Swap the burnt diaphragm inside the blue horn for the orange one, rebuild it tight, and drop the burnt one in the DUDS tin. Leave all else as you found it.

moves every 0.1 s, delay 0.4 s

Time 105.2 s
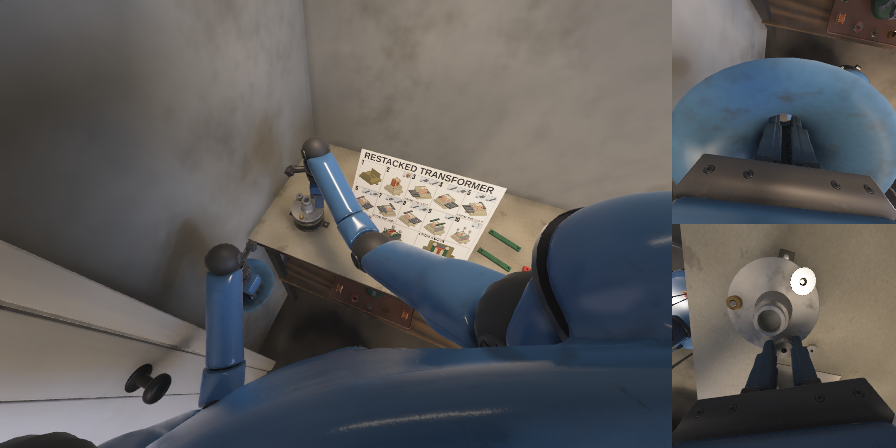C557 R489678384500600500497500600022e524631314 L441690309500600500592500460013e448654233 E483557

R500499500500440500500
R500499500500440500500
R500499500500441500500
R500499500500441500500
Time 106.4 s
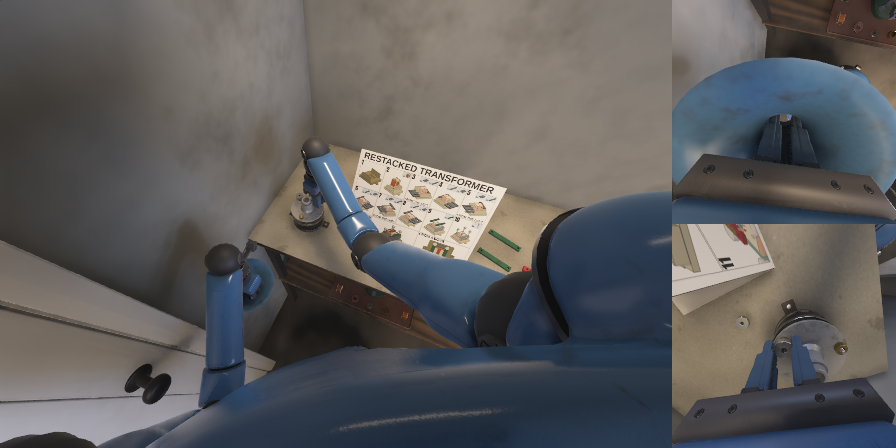C557 R489678384500600500451500413022e524631314 L441690309500600500592500460013e448654233 E483557

R500499500500441500500
R500499500500441500500
R500499499500441500510
R500499500500441500507
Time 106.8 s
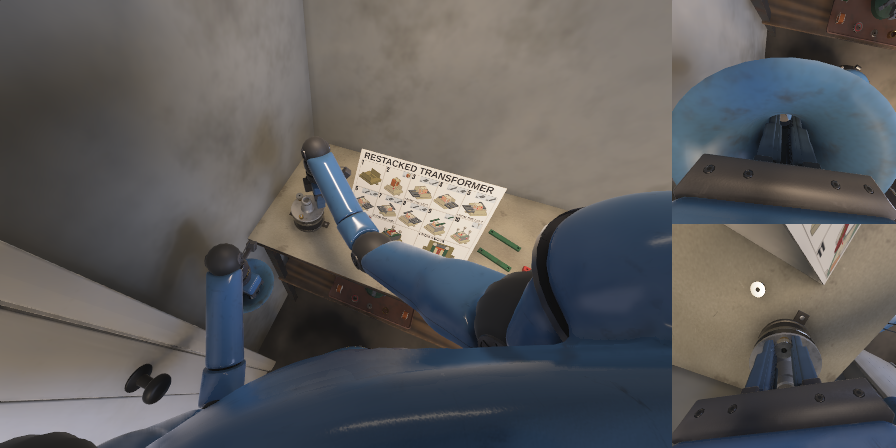C557 R489678384500600500537500407022e524631314 L441690309500600500592500460013e448654233 E483557

R501499500500444500500
R501500499500465500500
R501500499500492500500
R500500500500523500500
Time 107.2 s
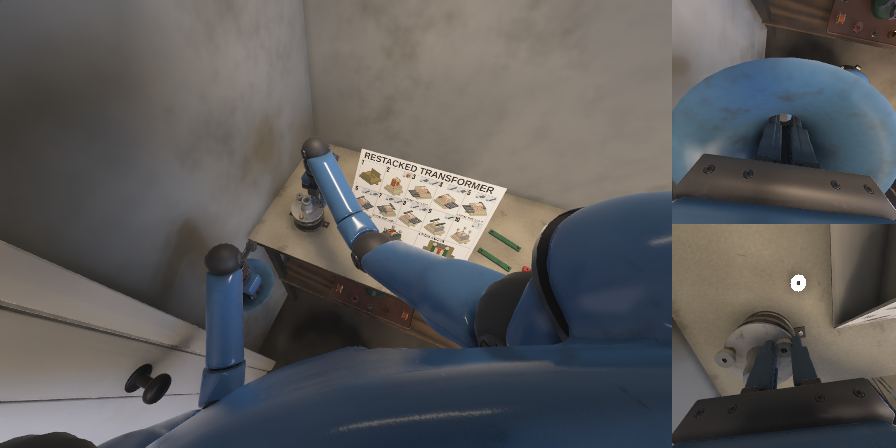C557 R489678384500600500596500471022e524631314 L441690309500600500592500460013e448654233 E483557

R500500500500547500500
R500500499500557500500
R500500499500559500500
R500499500500559500500
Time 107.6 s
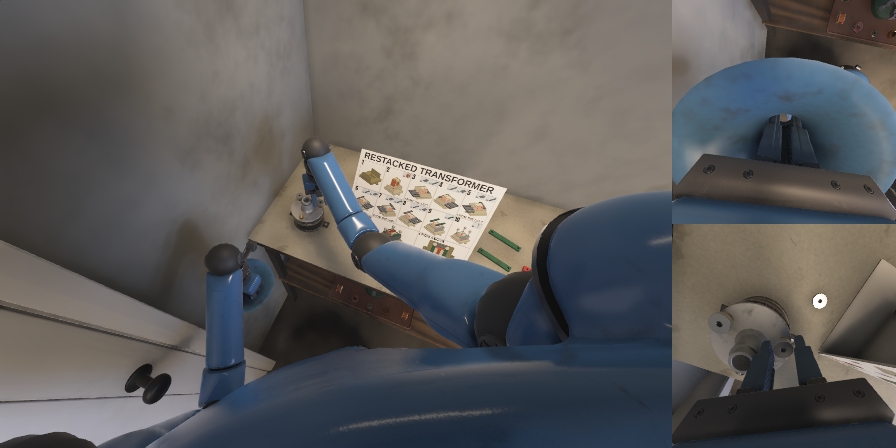C557 R490677385500600500598500521029e524631314 L441690309500600500592500460013e448654233 E483557

R500499500500559500500
R500499500500559500500
R500500499500559500500
R500500500500559500500
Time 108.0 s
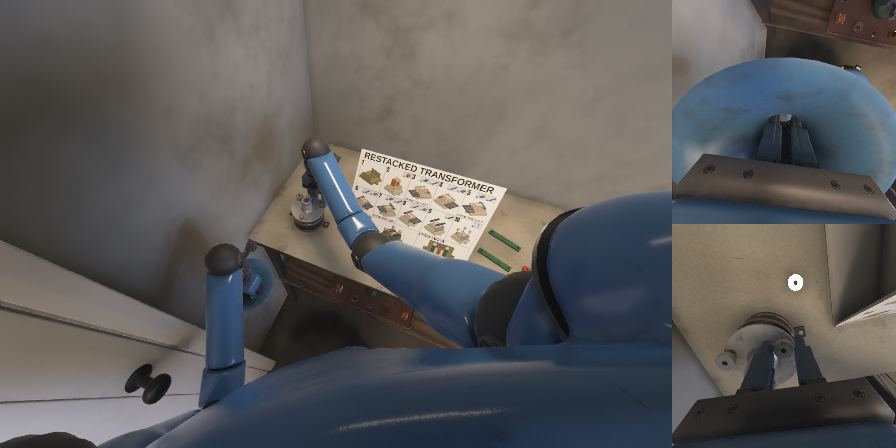C557 R490678384500600500584500446029e524631314 L441690309500600500592500460013e448654233 E483557

R501500500500560500500
R501499500500560500500
R500499499500559500500
R500500500500559500500
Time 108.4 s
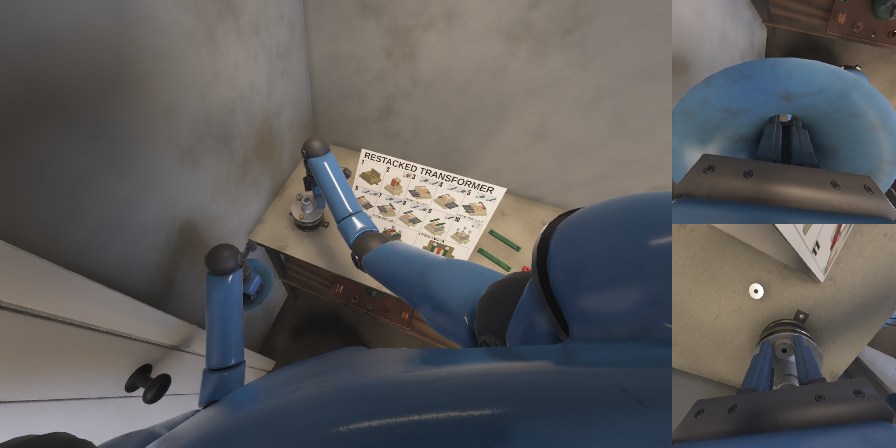C557 R490677384500600500511500401029e524631314 L441690309500600500592500460013e448654233 E483557

R500500500500559500500
R500499500500559500500
R500499499500559501500
R500500499500559501500
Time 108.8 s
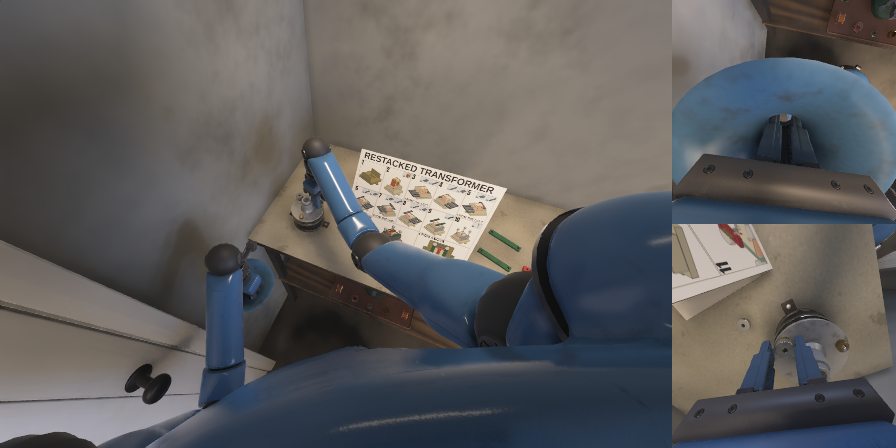C557 R490677384500600500429500430029e524631314 L441690309500600500592500460013e448654233 E483557

R500500500500559500500
R500499500500559500500
R500499500500559500500
R500500500500559500500
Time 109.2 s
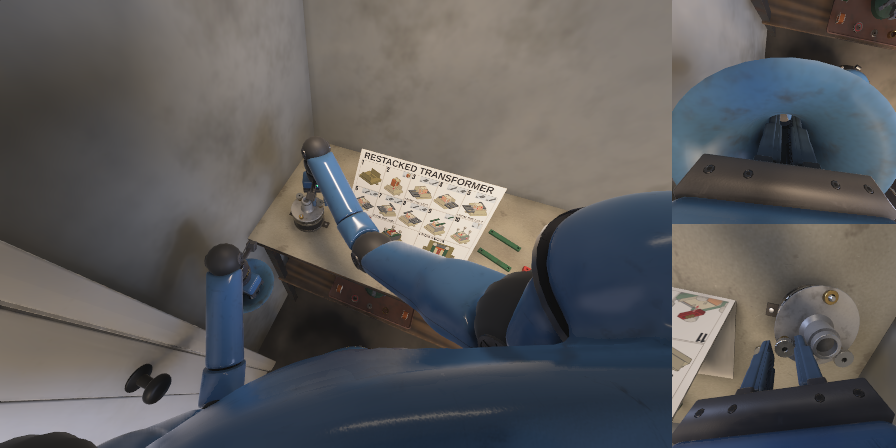C557 R490677384500600500401500511029e525631313 L441690309500600500592500460013e448654233 E483557

R500500500500559500500
R500500499500559500500
R500499500500560500500
R500499500500559500500
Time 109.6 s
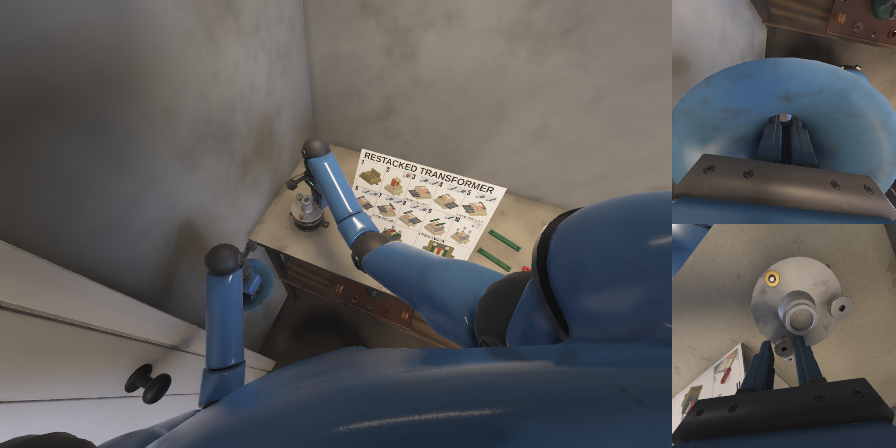C557 R490677384500600500446500584029e525631313 L441690309500600500592500460013e448654233 E483557

R500500500500555500471
R500500500500536500500
R500500500500515500500
R500500500500504500500
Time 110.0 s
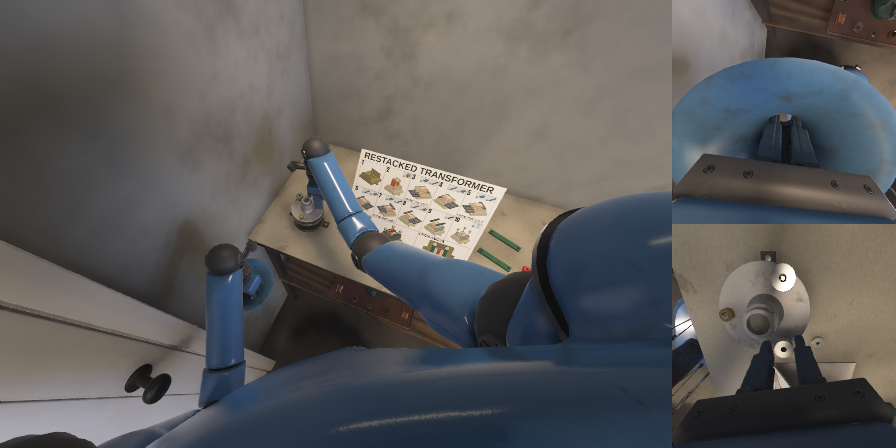C557 R490677385500600500532500595029e524631314 L441690309500600500592500460013e448654233 E483557

hold
hold
hold
hold
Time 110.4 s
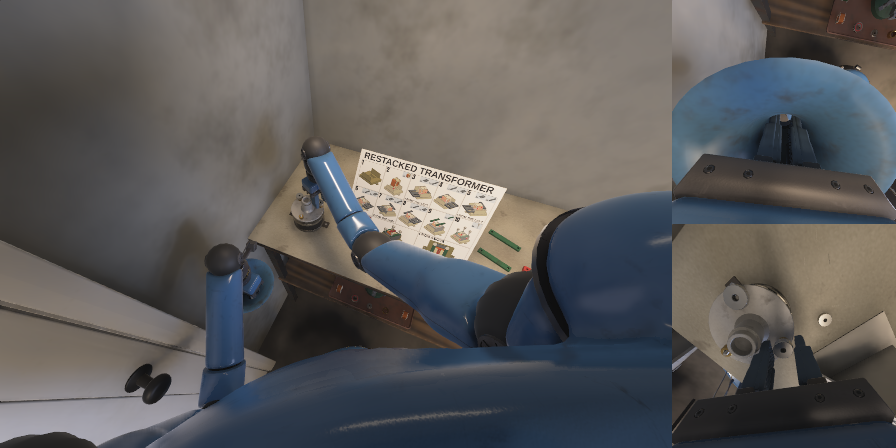C557 R490677385500600500577500564028e524631314 L441690309500600500592500460013e448654233 E483557

R501499500501475500500
R500499499501450500500
R500499499500441500500
R500499500500440500500
R500499500500441500500
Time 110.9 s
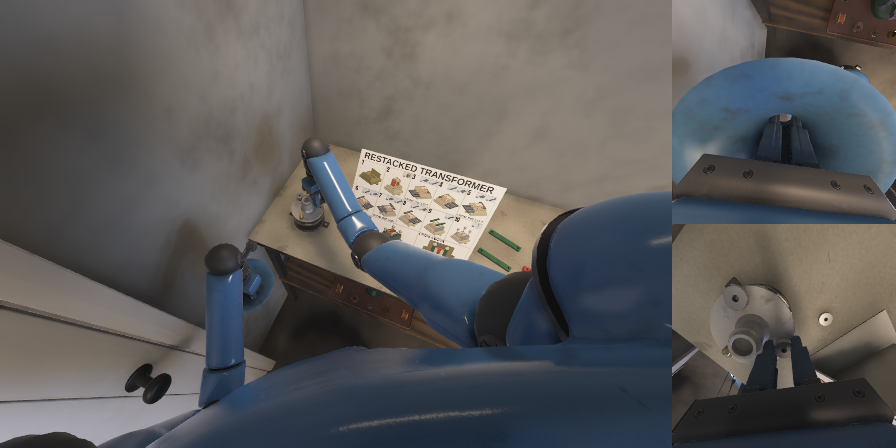C557 R489677385500600500575500567022e524631314 L441690309500600500592500460013e448654233 E483557

R501499500500441500500
R501499500500440500500
R500499500500440500500
R500499500500441500500
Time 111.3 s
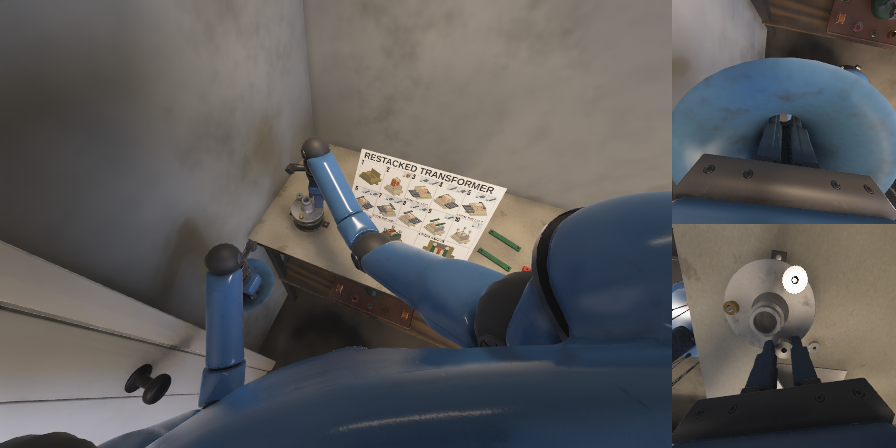C557 R489677384500600500496500600022e524631314 L441690309500600500592500460013e448654233 E483557

R500499500500441500500
R500499500500440500500
R500499500500440500500
R500499500500441500500
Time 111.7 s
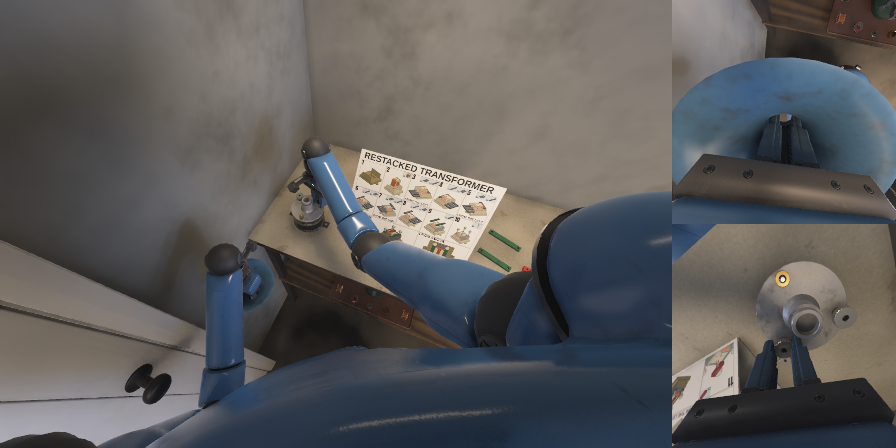C557 R489677384500600500413500550022e524631314 L441690309500600500592500460013e448654233 E483557

R500499500501441500500
R500499500501440500500
R500499500500440500500
R500499500500440500500
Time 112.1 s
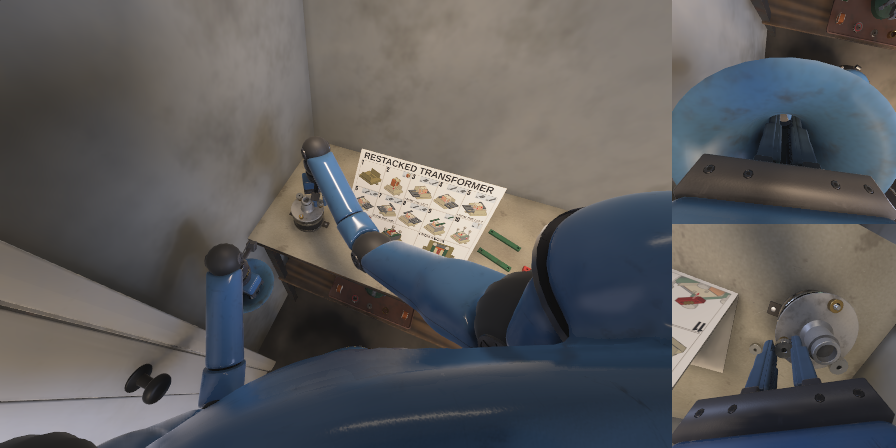C557 R489677384500600500403500474022e524631314 L441690309500600500592500460013e448654233 E483557

R500499500500441500500
R500499500500441500500
R500499500500440500500
R500499500500440500500
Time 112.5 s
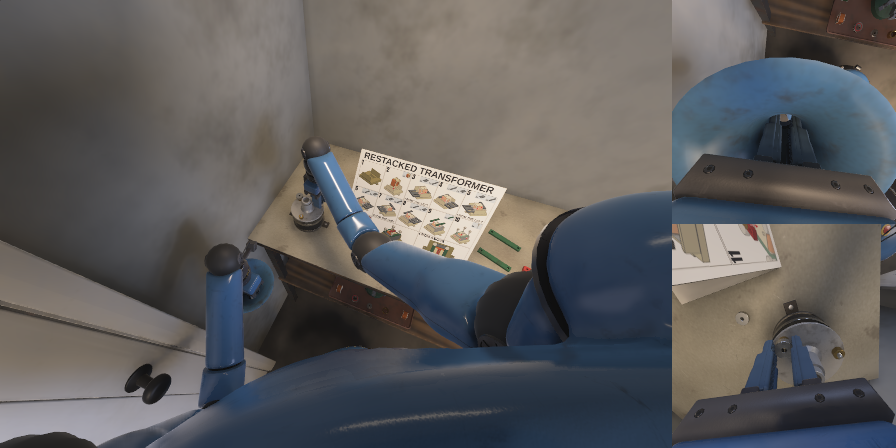C557 R489677384500600500471500404022e524631314 L441690309500600500592500460013e448654233 E483557

R500499500500441500500
R500499500500441500500
R500499499500440500510
R500499500500440500507
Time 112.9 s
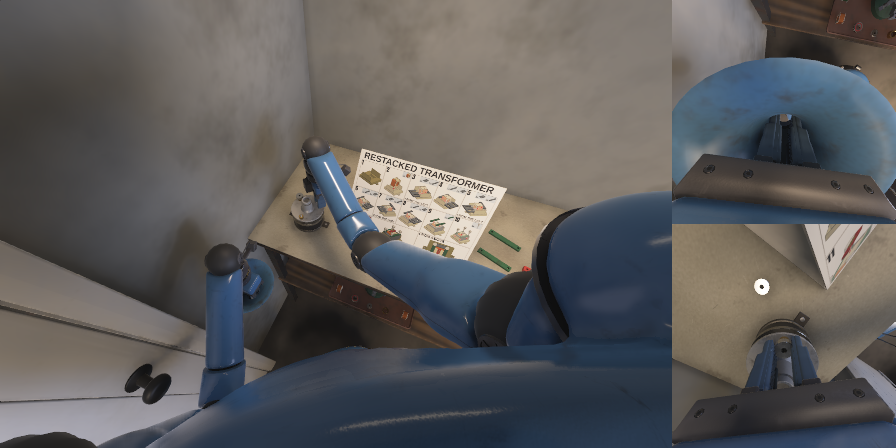C557 R489677384500600500547499412022e524631314 L441690309500600500592500460013e448654233 E483557

R501499500500445500500
R501500500500466500500
R501500499500492500500
R500500499500523500500
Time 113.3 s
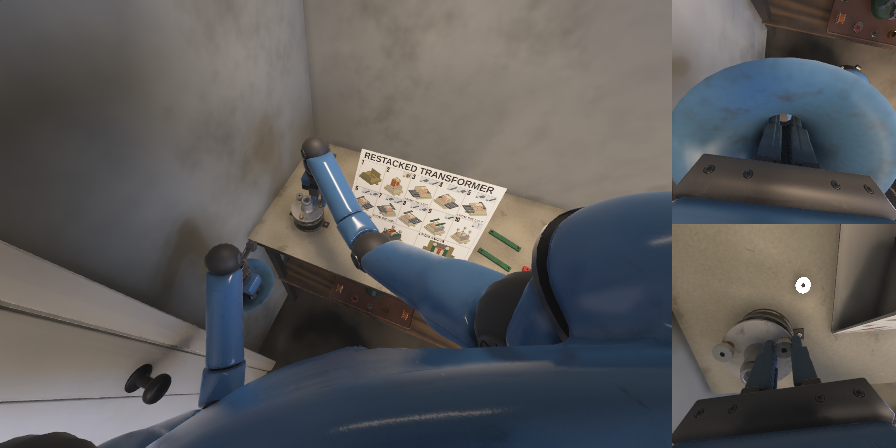C557 R489677384500600500598500482022e524631314 L441690309500600500592500460013e448654233 E483557

R500500500500547500500
R500499500500557500500
R500499500500559500500
R500500499500559500500
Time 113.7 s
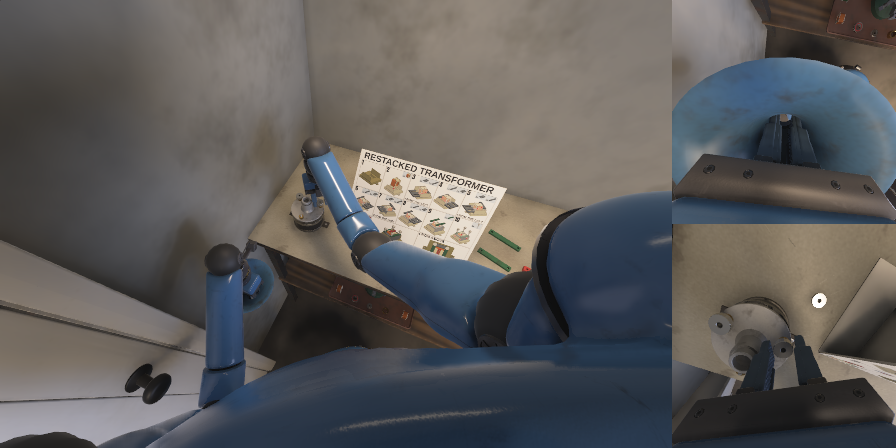C557 R490677384500600500600500508029e524631314 L441690309500600500592500460013e448654233 E483557

R500500499500559500500
R500500500500559500500
R500499500500559500500
R501499500500559500500
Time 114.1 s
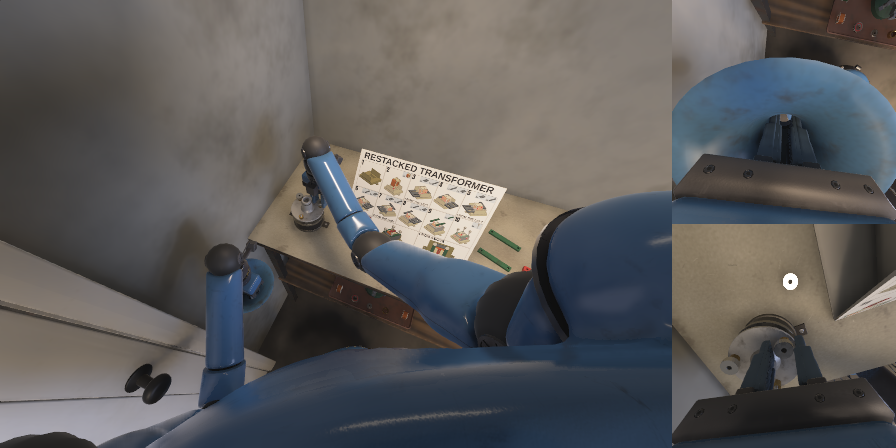C557 R490677385500600500577500437029e524631314 L441690309500600500592500460013e448654233 E483557

R501500499500559500500
R500500500500559500500
R500500500500559500500
R500499500500560500500
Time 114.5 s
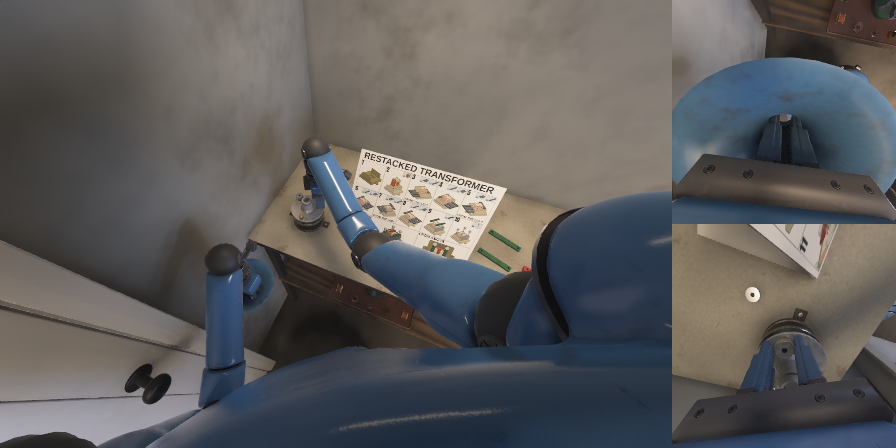C557 R490677385500600500500500400029e524631314 L441690309500600500592500460013e448654233 E483557

R500499499500559500500
R500499500500559500500
R500500500500559500500
R500500500500559500500
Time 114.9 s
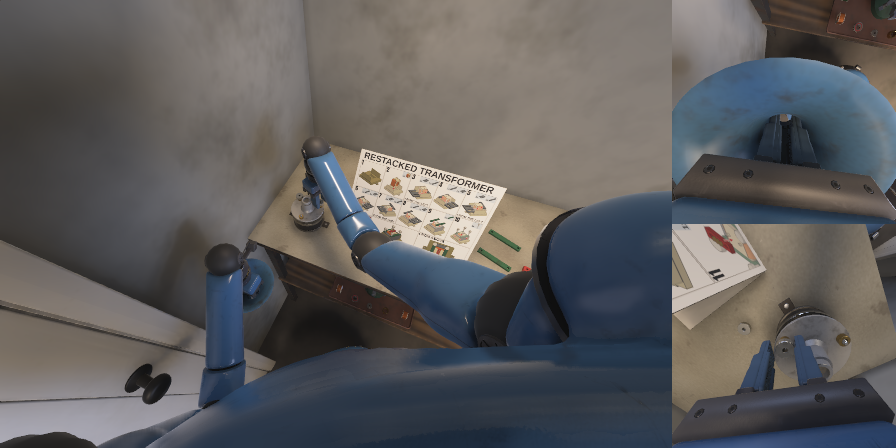C557 R490677385500600500422500438029e524631314 L441690309500600500592500460013e448654233 E483557

R500500499500559500500
R500499500500559500500
R500499500500559500500
R500500500500559500500
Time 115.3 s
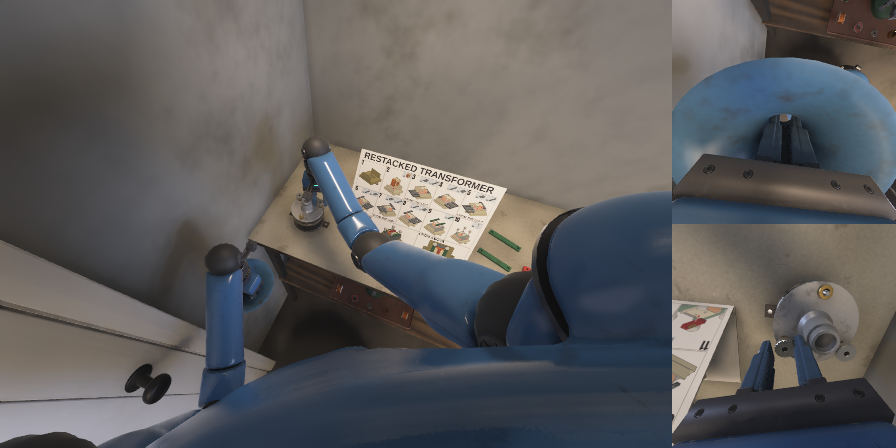C557 R490677385500600500402500522029e524631314 L441690309500600500592500460013e448654233 E483557

R500500499500559500500
R500500499501560500500
R500500500501560500500
R500499500500559500500
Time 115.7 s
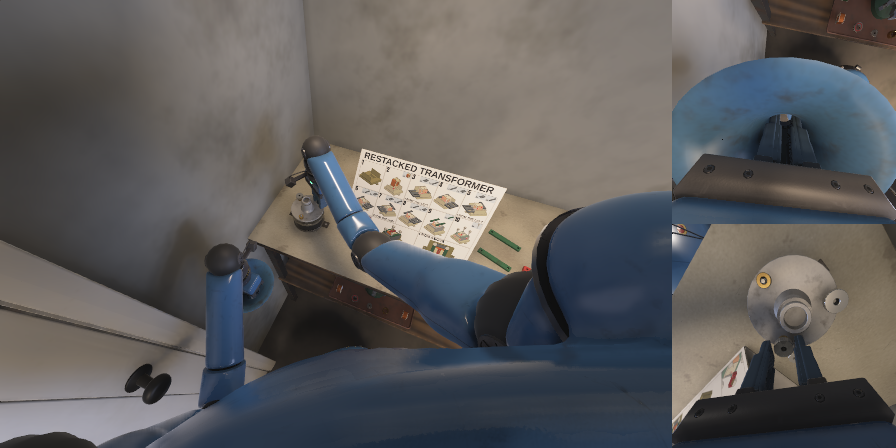C557 R490677385500600500466500594029e524631314 L441690309500600500592500460013e448654233 E483557

R500499500500555500471
R500500500500536500500
R500500500500515500500
hold
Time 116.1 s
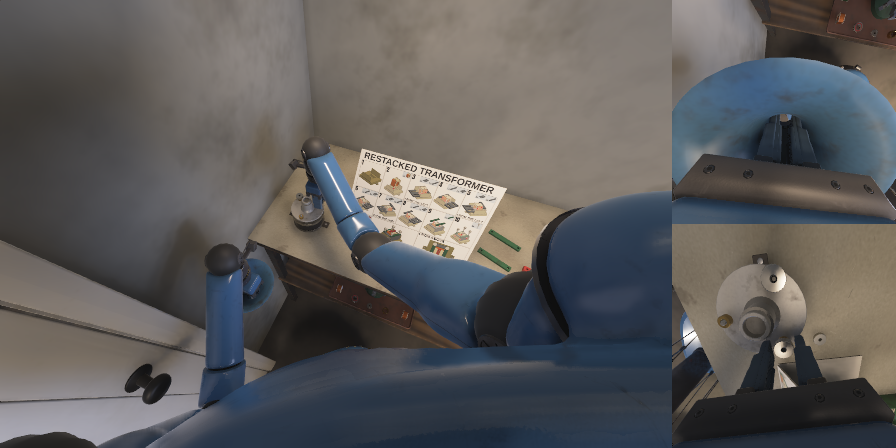C557 R490677385500600500552500585029e524631314 L441690309500600500592500460013e448654233 E483557

hold
hold
hold
R500499500500475500500
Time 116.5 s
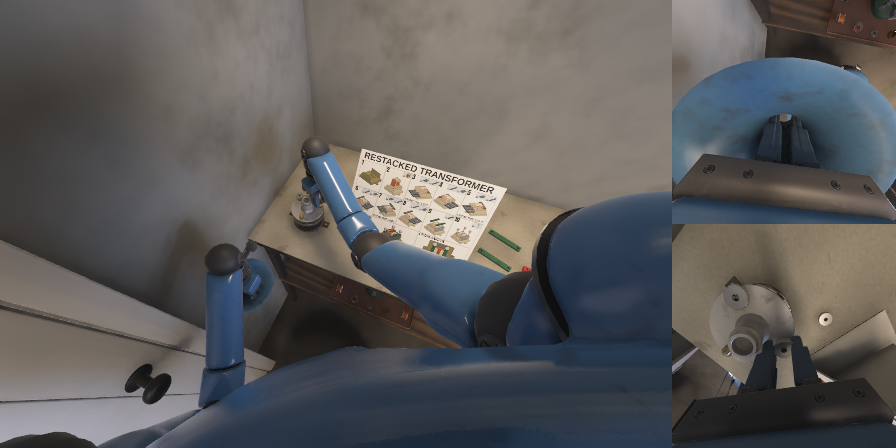C557 R490677384500600500578500563023e524631314 L441690309500600500592500460013e448654233 E483557

R500499500500450500500
R500499500500442500500
R500499500500441500500
R500499500500441500500
R500499500500441500500
R500499500500440500500
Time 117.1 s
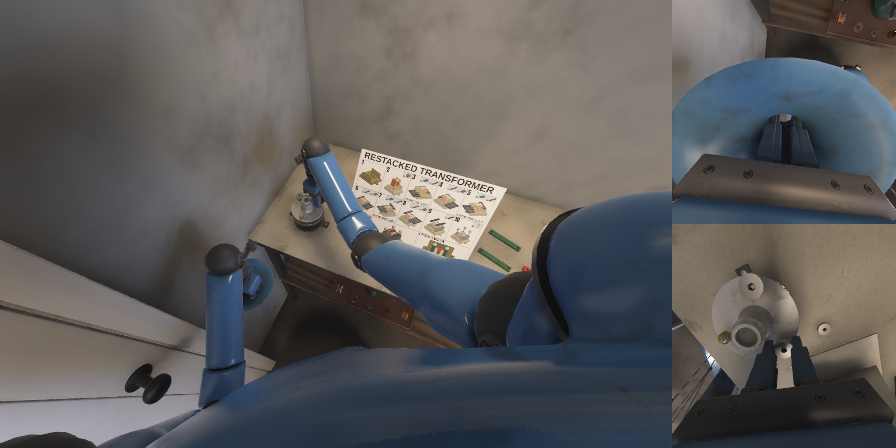C557 R489677384500600500540500592022e524631314 L441690309500600500592500460013e448654233 E483557

R500499500500440500500
R500499500500441500500
R500499500500441500500
R500499500500440500500
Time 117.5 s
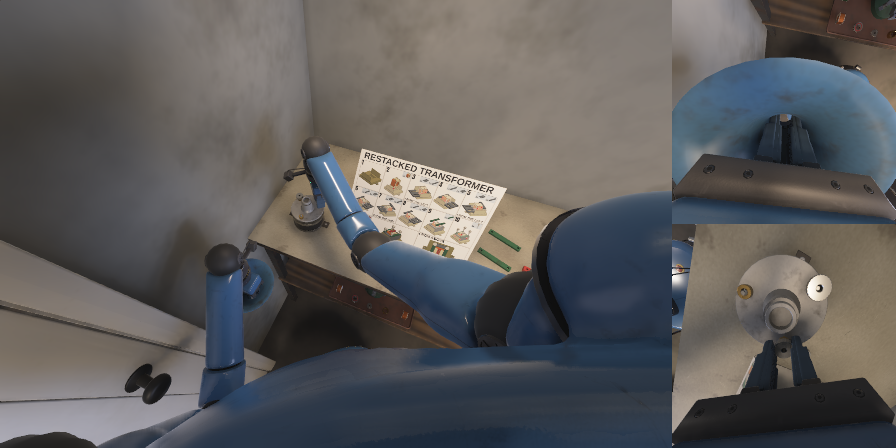C557 R489677384500600500453500588022e524631314 L441690309500600500592500460013e448654233 E483557

R500499500500440500500
R500499500500441500500
R500499500500441500500
R500499500500440500500
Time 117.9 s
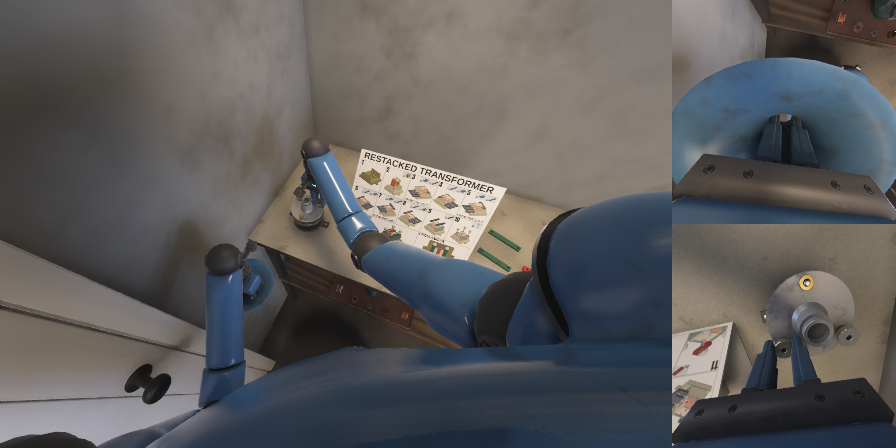C557 R489677384500600500402500519022e524631314 L441690309500600500592500460013e448654233 E483557

R500499500500440500500
R500499500500441500500
R500499500500441500500
R500499500500440500500
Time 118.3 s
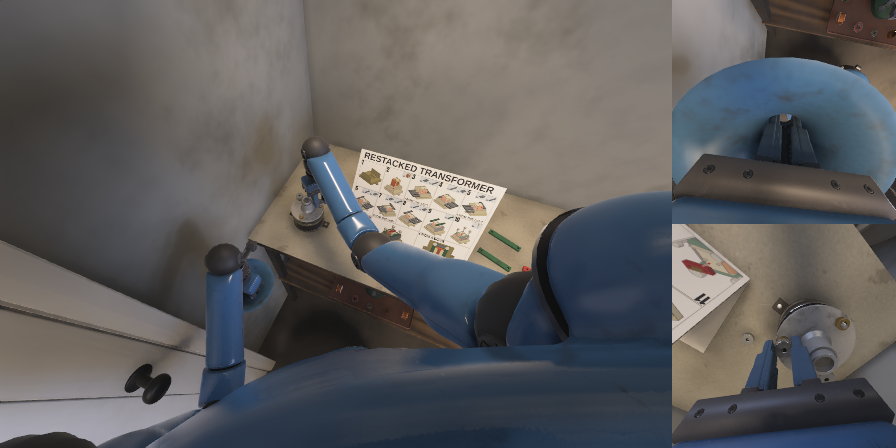C557 R489677384500600500417500444022e524631314 L441690309500600500592500460013e448654233 E483557

R500499500500440500500
R500499500500441500500
R500499500500441500500
R500499500500440500500
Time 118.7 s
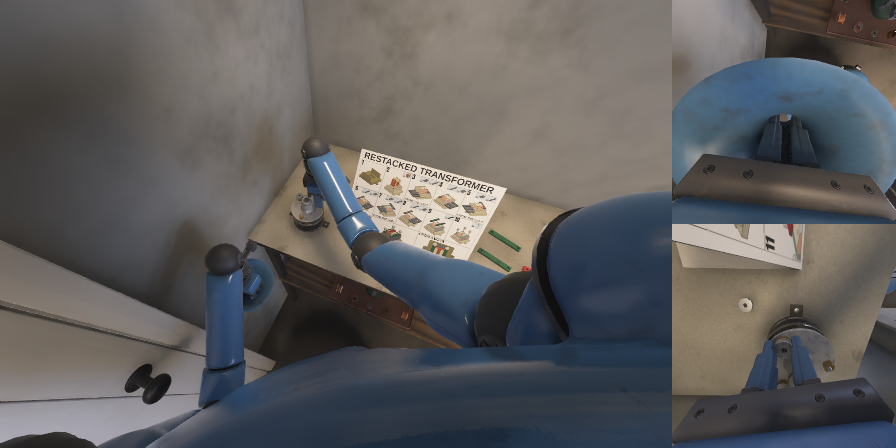C557 R489677384500600500504500400022e524631314 L441690309500600500592500460013e448654233 E483557

R500499500500440500510
R501499500500441500507
R501499500500445500500
R501499500500465500500
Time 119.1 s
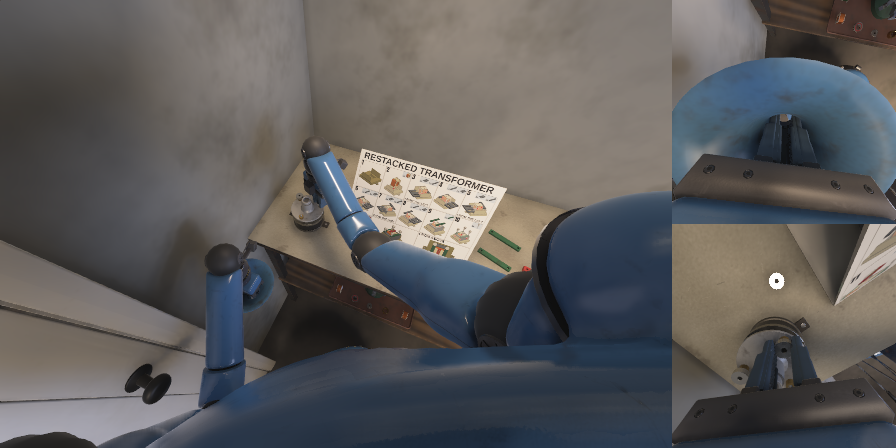C557 R489677384500600500573500432022e524631314 L441690309500600500592500460013e448654233 E483557

R501500499500491500500
R500500499500523500500
R500500499500547500500
R500500500500557500500
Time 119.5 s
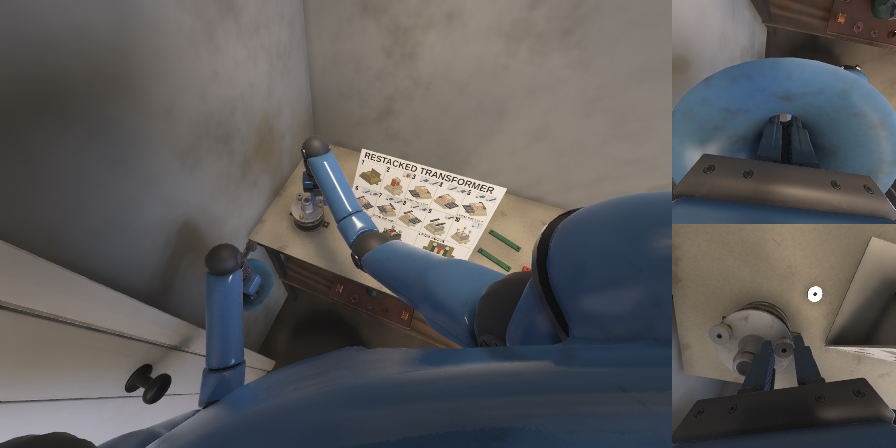C557 R490677385500600500599500513032e524631314 L441690309500600500592500460013e448654233 E483557

R500500500500559500500
R500499500500560500500
R500499500500559500500
R500500499500559500500
